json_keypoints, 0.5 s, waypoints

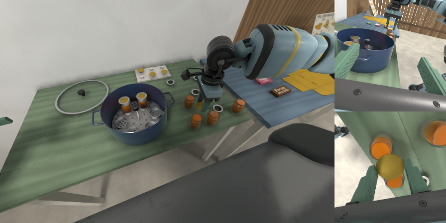R 443 -270 136, 1 0 -100, 97 -25 1, 44. L 460 335 225, 1 -100 -1, -100 -1 -1, 96. Base. Camera 184 -24 500, 59 -21 -78, -34 -94 0
{"right": {"points": [442.0, -270.6, 255.8, 412.3, -262.1, 135.5, 474.0, -277.9, 136.0]}, "left": {"points": [458.6, 455.1, 225.3, 402.0, 334.6, 224.2, 517.5, 335.7, 225.2]}, "base": [0.0, 0.0, 0.000]}

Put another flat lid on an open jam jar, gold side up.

{"right": {"points": [444.7, -272.0, 254.3, 416.5, -263.8, 134.2, 474.4, -278.7, 134.5]}, "left": {"points": [461.2, 453.8, 224.8, 404.5, 333.3, 223.7, 520.0, 334.3, 224.4]}, "base": [-0.4, 0.4, 0.000]}
